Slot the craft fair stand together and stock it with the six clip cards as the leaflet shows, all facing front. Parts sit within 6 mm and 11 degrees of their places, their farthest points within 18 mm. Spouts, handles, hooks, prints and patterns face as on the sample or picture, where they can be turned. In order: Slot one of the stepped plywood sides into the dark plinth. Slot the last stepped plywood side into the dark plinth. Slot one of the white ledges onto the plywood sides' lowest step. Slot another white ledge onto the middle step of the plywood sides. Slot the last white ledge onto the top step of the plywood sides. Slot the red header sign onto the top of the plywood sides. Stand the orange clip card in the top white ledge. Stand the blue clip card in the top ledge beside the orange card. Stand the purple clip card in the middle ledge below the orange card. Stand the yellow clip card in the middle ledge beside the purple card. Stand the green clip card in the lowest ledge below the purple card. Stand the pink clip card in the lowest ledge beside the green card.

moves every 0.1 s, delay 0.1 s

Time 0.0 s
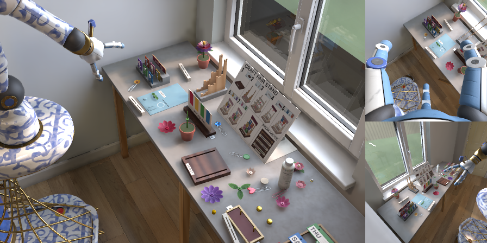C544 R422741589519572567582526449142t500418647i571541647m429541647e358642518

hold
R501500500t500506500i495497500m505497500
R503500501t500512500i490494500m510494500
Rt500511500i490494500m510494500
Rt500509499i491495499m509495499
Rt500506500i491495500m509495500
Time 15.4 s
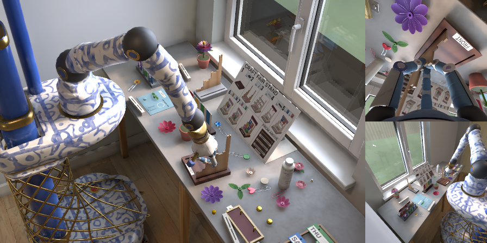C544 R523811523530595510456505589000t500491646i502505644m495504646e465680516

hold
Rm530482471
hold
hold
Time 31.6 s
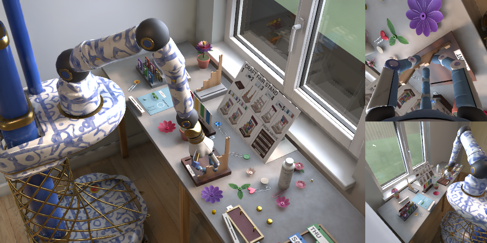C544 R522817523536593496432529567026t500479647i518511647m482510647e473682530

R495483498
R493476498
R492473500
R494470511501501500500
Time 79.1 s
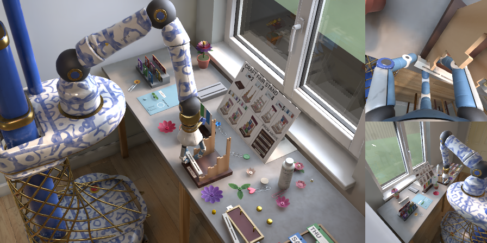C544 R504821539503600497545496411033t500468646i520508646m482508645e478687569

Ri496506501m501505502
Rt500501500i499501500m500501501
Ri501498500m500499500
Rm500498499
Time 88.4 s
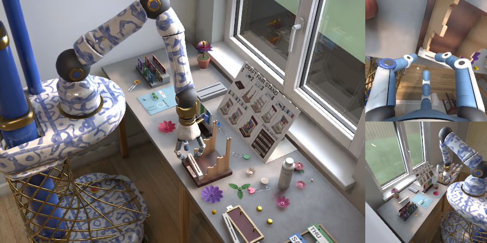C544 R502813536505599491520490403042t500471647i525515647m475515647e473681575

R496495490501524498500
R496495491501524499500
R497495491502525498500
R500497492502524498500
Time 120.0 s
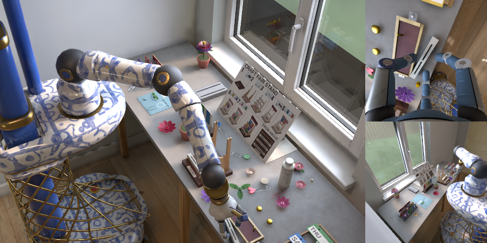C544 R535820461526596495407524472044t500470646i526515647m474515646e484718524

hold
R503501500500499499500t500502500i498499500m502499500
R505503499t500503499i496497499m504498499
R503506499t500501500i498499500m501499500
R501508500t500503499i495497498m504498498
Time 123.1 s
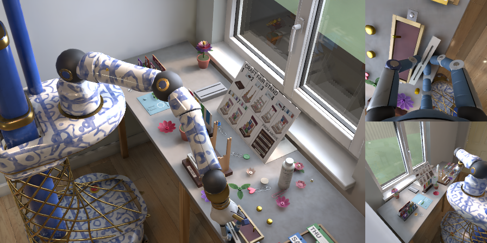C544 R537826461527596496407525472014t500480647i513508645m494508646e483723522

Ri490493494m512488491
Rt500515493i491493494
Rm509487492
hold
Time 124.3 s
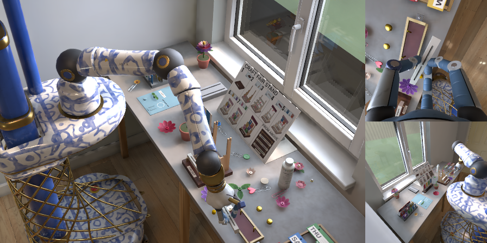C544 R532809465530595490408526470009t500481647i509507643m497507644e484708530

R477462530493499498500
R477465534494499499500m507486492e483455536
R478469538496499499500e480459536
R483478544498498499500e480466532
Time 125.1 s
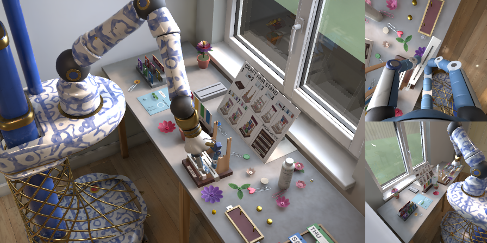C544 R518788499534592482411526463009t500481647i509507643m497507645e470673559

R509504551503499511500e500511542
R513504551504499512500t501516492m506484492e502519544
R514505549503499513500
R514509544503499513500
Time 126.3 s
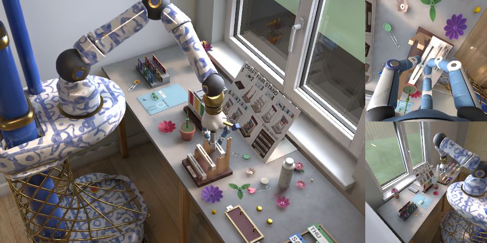C544 R525798534507599490408503462009t500481647i509506643m497506645e473688586

hold
hold
R500501500501499499500
R500503500502497498500
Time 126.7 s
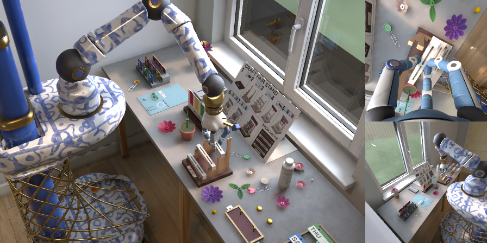C544 R525798534508599491408503462009t500480647i508506643m496506645e473689585

R500504500503497498500
R500504500503497498500
hold
Rt501517492m504484494
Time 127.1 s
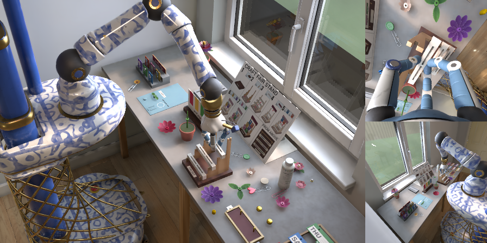C544 R525800534511599495410507458009t500480647i508506643m496506645e474687582

hold
hold
hold
Rt501517491i495493496m506485492
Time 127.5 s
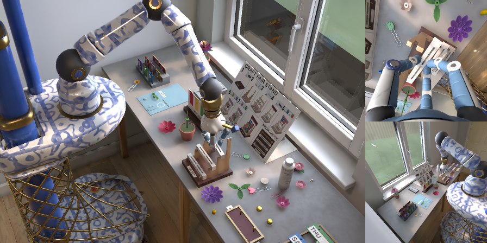C544 R525800534511599495410508458008t500480647i507507642m495505646e474687582

hold
hold
R500500500500498501500
R500500499500496501500t501517492i496492497
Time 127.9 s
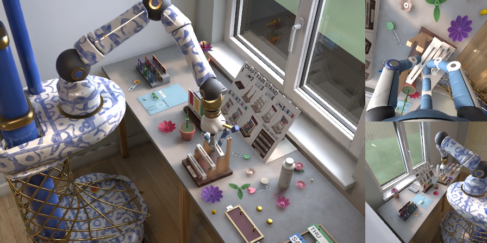C544 R525800534511599495410507458008t500480647i506506642m495505646e474687582

R500500499500495502500
R500499499500495502500
hold
R500500500500499500500
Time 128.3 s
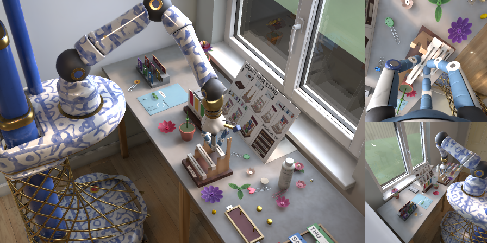C544 R525800534508600495413505451008t500480647i506506642m495505646e474687581

Ri497492497m507487493
hold
hold
hold
Ri498491497
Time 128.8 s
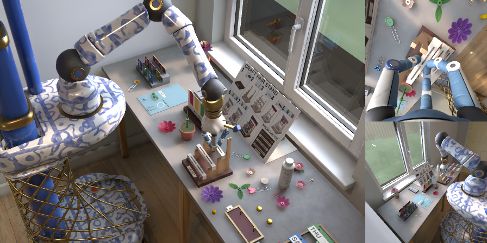C544 R525800534509600495413505451008t500480647i506506642m495505646e474687581

hold
hold
hold
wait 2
R500499500498500500500
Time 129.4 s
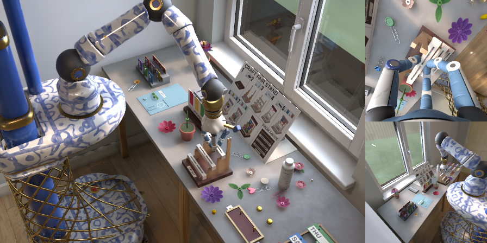C544 R525800534509600495413505451008t500480647i507506642m495505646e474687581

R499499500497499500500t500518491i499490497
R499499501497499500500
R500499501497500500500
hold
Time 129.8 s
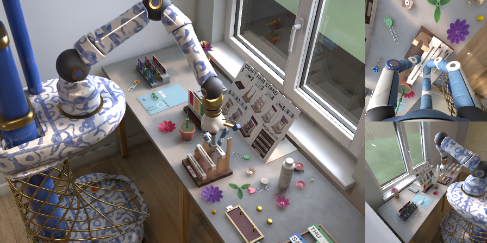C544 R525799534509599492413503450008t500480647i507506642m495505646e474687583

hold
hold
Ri499490497m506488494
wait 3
R500500500500501500500
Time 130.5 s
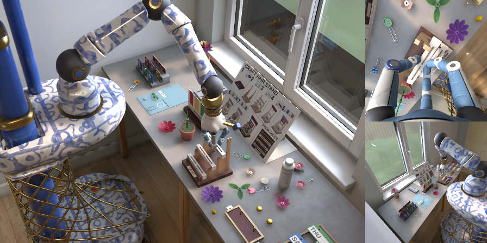C544 R525799534509599490413503450008t500480647i507506642m495505646e473688584

R500502500499502500500i500489497
R500503500
R500504500
R500504500
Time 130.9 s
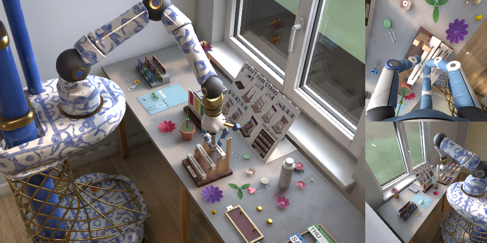C544 R525800534508599489412502452009t500480647i508505642m495505646e474689585

R499505500
R499507500
R500508501
R500508501
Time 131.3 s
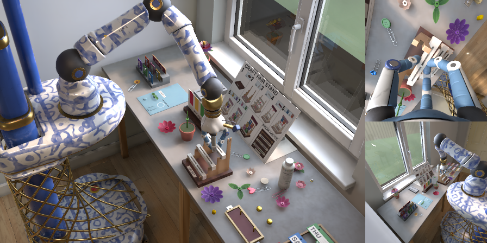C544 R525802534509599489412503452009t500480647i508505642m496505645e474689585

R499507500t500516493i492495495m513490490
hold
hold
hold
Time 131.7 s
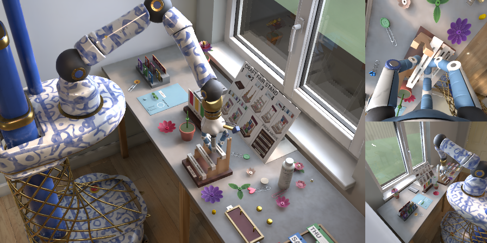C544 R525803534509599490412503452008t500480647i508506642m497506645e475690584

R500500500
R500499500
R499499500501502500500m511488491
R499499500501504500500
hold
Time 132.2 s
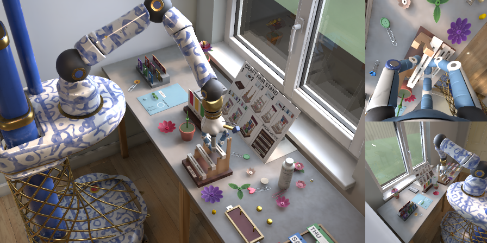C544 R525803534508599490412503453009t500480647i508506642m497506645e475690584

hold
hold
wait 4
R499499500503500498500m510487491
R499499500505501496500
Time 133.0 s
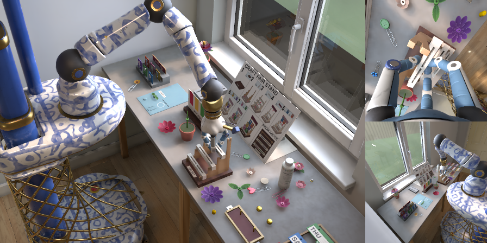C544 R525803535508599491411503455009t500480647i508506642m497506645e475689583

R500499500
R500499500501500499500
hold
R500500500
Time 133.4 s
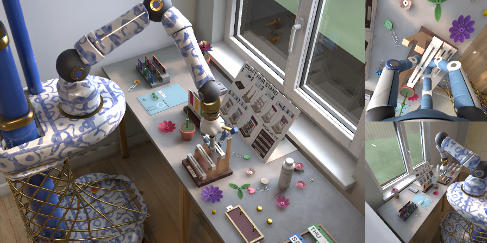C544 R525803535512599494411508456009t500480647i508506642m497506645e474687581

hold
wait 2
R500501500
R500502500
R500502500m509486491
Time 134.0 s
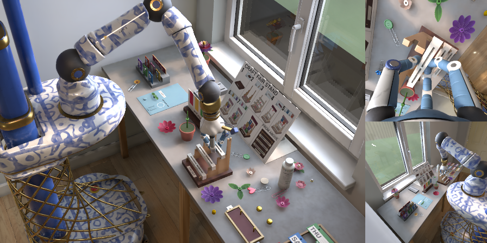C544 R525803535512599495411508456009t500480647i508506642m497506645e475688581

R500503500
R500504500
R500504500
R500505500
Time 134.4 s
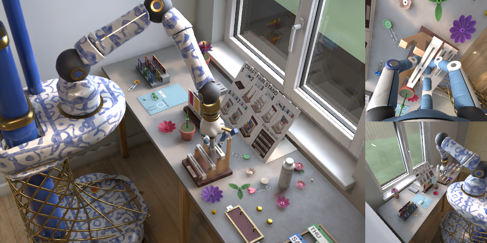C544 R525804534512599495411508456008t500480647i508506642m497506645e475688581

R500506500
R501506500
R500506500
Rm512493491
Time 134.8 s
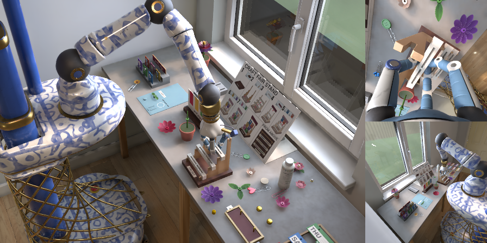C544 R525806535512599495411508456004t500484645i508505642m497502644e476689580

R500501500t500508496i492496496m513496492
R500500500t500496503i506505505m497504503
Rt500498503i504503505m499502503
Rt500500503i502502504
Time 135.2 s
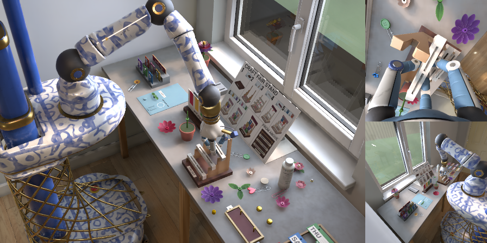C544 R525807535512599495411508456001t500488644i509504643m497500644e476690580

Rt500503501i498499502
Rt500505500i496498500
Rt500498500i502501500m491505501
Rt500490499i508505499m485509500
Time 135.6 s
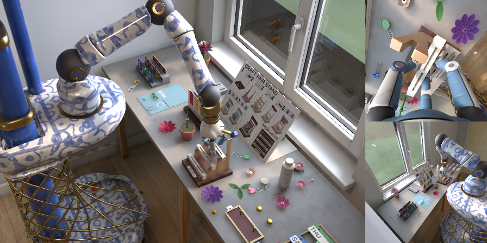C544 R525807535512599495411508456003t500488647i510505647m495503646e476690580

R500500500t500484499i512507500m482511500
Rt500489499m489507500
Rt500496500
hold
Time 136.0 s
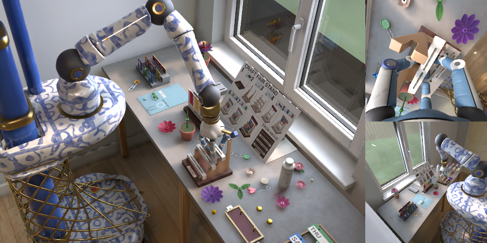C544 R525807535512599495411508456032t500475646i520511647m479512646e476690580

hold
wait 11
R498498500500502500500
R496496500500503500500
R496492502
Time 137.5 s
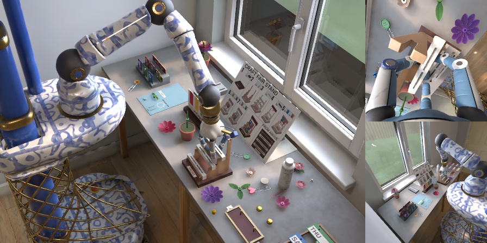C544 R525807535512599494410508457035t500475646i522512647m478513647e476690580

R498488504
R498487505
R498490504
R500494502
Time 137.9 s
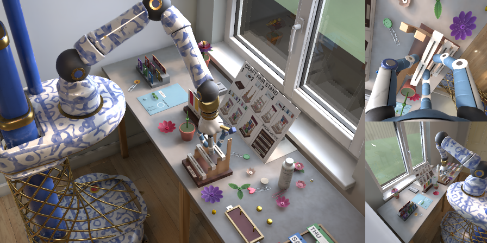C544 R524803536512599494410508458035t500475646i522512647m478513647e474687582

R502497501
R503499501
R502500501
R502500501m500499500
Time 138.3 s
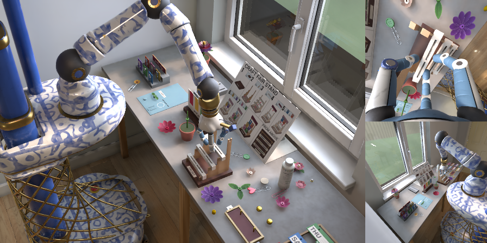C544 R524801537512599494410508458035t500475646i522512647m478513647e473686583

R502500501
hold
Rm500498500
hold
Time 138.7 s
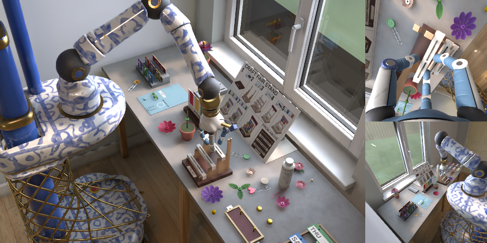C544 R525801537511599494410508458035t500475646i522512647m478514647e473686583

Rm500497500
hold
Rm501497500
Rm501497499
Rm501496499
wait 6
R501500501
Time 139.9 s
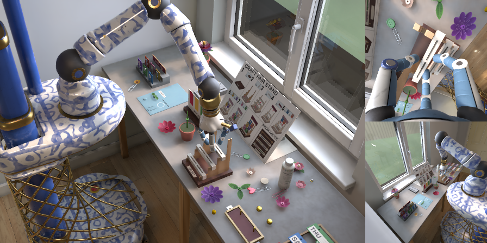C544 R525801537512599494410508458034t500475646i522512647m478512647e473686583

hold
R501500501m500498500
R501500500
hold
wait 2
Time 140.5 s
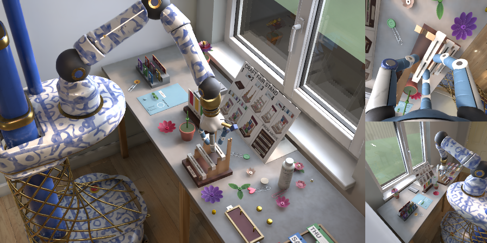C544 R525801537512599494410508458035t500475646i522512647m478513646e473687583

Rm500498499
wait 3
R500501500
R500502500
R500503500m501498500
hold
hold
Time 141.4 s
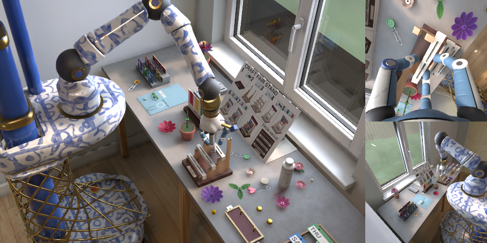C544 R525802537511599494410508458034t500475646i522512647m478513646e473687583

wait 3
Rm500498500
hold
hold
R499499500
R498497500500499500500
R498493500500498500500
R499489501
R501487503m500501500
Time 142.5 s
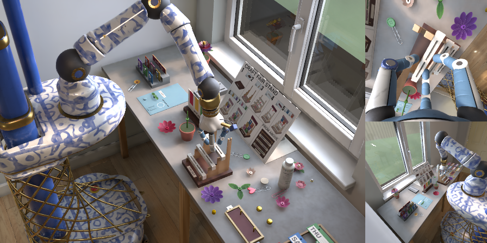C544 R525801537512599494410508457034t500475646i522512647m478511647e473686583

R503489505
R506493506
R507497506
R506500505
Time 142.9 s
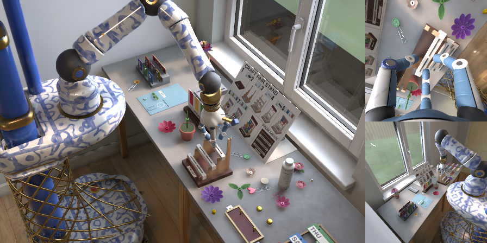C544 R526796539512599494410508456034t500475646i522512647m478512647e471684584

R504501503
hold
hold
hold
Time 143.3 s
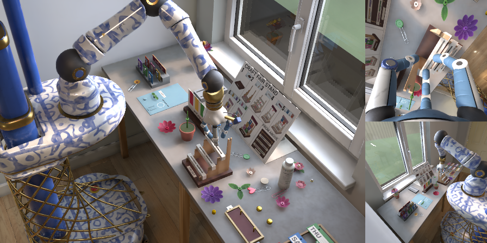C544 R528796541512599495410508456034t500475646i522512647m478512647e471685585

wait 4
R501501498504500502500
R501503497507500504500
R501504497506500503500
R500505500
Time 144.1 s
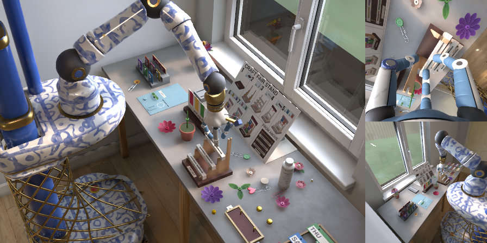C544 R528797540509600500410508457034t500475646i522512647m478512647e473686582

R499506501
R500506500
R500506500
R500508500
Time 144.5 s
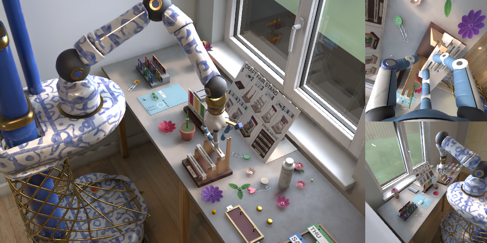C544 R528799540508600502410508457034t500475646i522512647m478512646e474687580

R500509500m500501501
hold
R501509501i500502501m500502502
Rm500503502
hold
Ri500503502m500503503
hold
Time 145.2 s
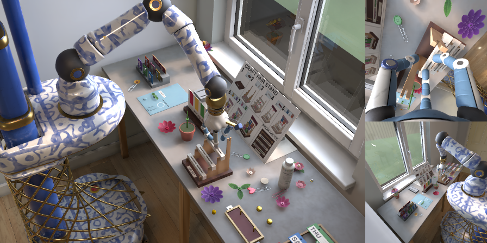C544 R528799540507600502410507457034t500475646i522512646m479511646e475687580

Rm500504503
R501508500t500503500i498501501m501502502
R500500500500500499500t500501500i499501500m500501501
R500488500499499498500t500505498i493497498m507497498
R499471502497495492500t500510496i486492494m513493494
R496457505496490486500t500514494i483490491m517490491e468457505
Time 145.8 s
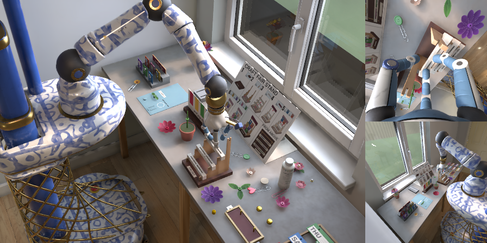C544 R528797540508600501410508457030t500477646i520512646m480511646e473685581

R493456512495484484500t500497502i503502502m497502502
R491462520494480484500t500496503i504502504m496502504
R488470528494478486500t500493504i510505506m490506506
R486476533494477489500
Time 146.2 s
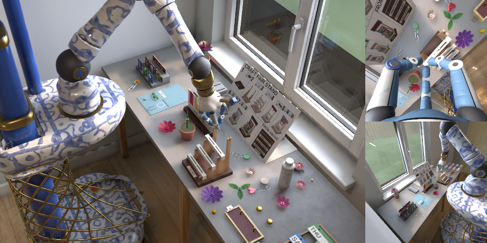C544 R526779545530595498425523437017t500482645i513508644m487508644e457666581

R485483538494475491500t500498501
R483489542494474493500
R482494546494474495500
R481498548494474497500
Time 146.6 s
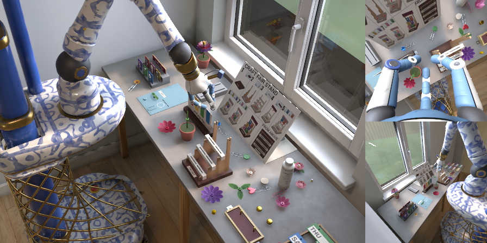C544 R519771561544590503456525413026t500479647i518510647m482511647e442653574

R481499548494474497500
R481500549494474497500
R481501549494474498500
R481501550494473498500
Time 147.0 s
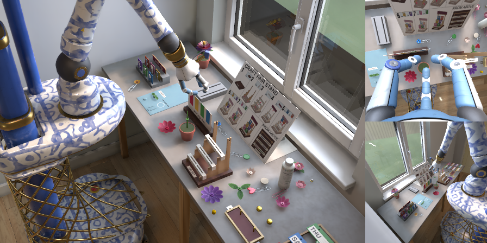C544 R511770582546588511493516402026t500479647i518510647m482511647e435649572

R481500549494473497500
R481500548494473497500e492501512
R482500549494474497500e491503517
R482500549494474498500
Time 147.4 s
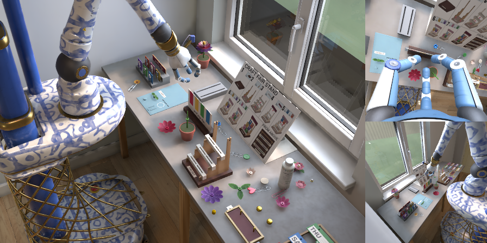C544 R502771604543588520533506406026t500479647i518510647m482511647e431649576

R481500549494474498500
R481499549494474498500
R482501548494474498500
R482503548494474498500
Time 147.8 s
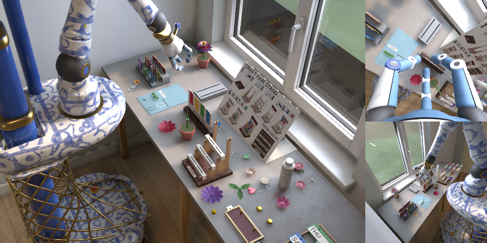C544 R494771625537589527566495425026t500479647i518510647m482511647e426651586

R483506547493474499500
R484509545492475500500
R484512544492475500500
R484515543492475501500
